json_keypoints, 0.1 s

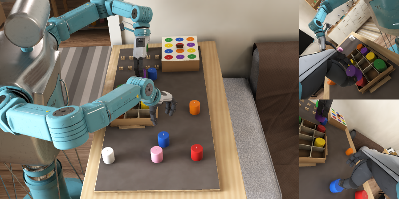R 558 -103 118, 0 0 -100, 68 74 0, 56, tips 16 12 124, 24 82 125, 7 83 126. L 469 157 144, 0 0 -100, 0 100 0, 34, tips 15 -23 124, 24 -72 125, 7 -73 125. Base. Camera 600 -1106 997, -6 78 -62, 100 3 -6
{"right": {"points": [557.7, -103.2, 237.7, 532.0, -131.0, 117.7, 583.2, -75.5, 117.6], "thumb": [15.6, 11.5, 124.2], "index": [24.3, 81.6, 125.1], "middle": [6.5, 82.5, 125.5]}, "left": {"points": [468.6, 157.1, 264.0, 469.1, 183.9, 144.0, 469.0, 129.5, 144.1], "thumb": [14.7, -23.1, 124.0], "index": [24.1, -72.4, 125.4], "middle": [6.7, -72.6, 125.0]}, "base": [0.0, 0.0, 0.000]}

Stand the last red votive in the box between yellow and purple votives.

{"right": {"points": [599.1, -140.3, 236.2, 576.1, -170.5, 116.2, 622.9, -110.8, 116.2], "thumb": [15.7, 11.7, 124.2], "index": [24.3, 81.9, 125.1], "middle": [6.5, 82.6, 125.5]}, "left": {"points": [443.1, 158.2, 249.8, 443.0, 177.7, 129.7, 442.9, 137.8, 129.9], "thumb": [15.8, -31.2, 122.7], "index": [22.9, -68.0, 123.9], "middle": [6.6, -68.6, 123.6]}, "base": [0.0, -0.1, 0.000]}
